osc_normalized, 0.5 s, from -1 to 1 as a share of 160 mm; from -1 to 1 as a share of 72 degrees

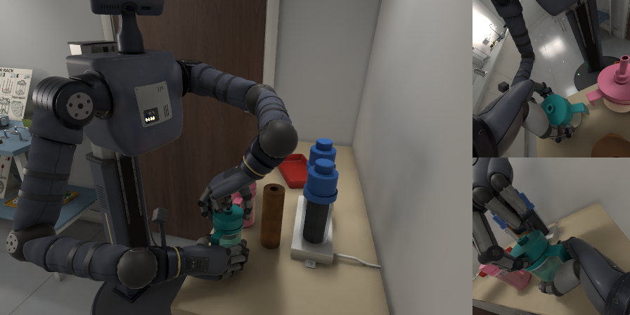R 459 -135 48, -14 93 -34, 99 15 0, 60, tips 15 9 124, 21 84 125, 4 85 125, -12 84 122, -27 81 109. L 459 -134 127, 2 2 -100, 92 40 2, 66, tips 16 -5 125, 24 -87 126, 6 -87 126, -10 -43 56, -22 -42 51. Base. Camera 749 -592 524, -46 78 -42, 86 51 1

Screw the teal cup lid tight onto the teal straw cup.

[0.000, 0.000, 0.000, 0.000, 0.000, 0.000, 0.05, 0.000, 0.000, 0.000, 0.000, 0.000, 0.000, 0.000, 0.000, 0.000, 0.000, 0.000, 0.000, 0.000, 0.000, 0.000, 0.000, 0.000, 0.000, 0.000, 0.000, 0.000, -0.62, 0.002, 0.036, 0.000, 0.000, -0.034, 0.000, 0.000, -0.039, 0.001, 0.003, 0.010, 0.034, -0.005, 0.002, 0.016, 0.000, 0.000, 0.000]
